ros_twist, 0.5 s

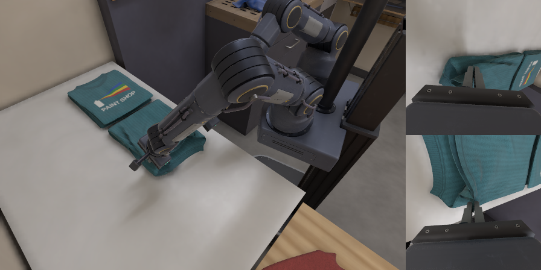R 378 271 70, 47 -10 -88, 86 -19 48, 5. L 430 495 69, 46 -11 -88, 86 -19 48, 4. Base. Camera 15 821 756, 34 -57 -75, -86 -52 0

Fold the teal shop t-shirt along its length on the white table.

right_twist: {linear: {x: -0.024, y: -0.003, z: -0.033}, angular: {x: -0.01, y: -0.06, z: 0.00}}
right_gripper: {position: 0.007}
left_twist: {linear: {x: -0.019, y: 0.014, z: -0.032}, angular: {x: -0.01, y: -0.07, z: 0.00}}
left_gripper: {position: 0.001}
cmd_vel: {linear: {x: 0.000, y: 0.000}, angular: {z: 0.000}}
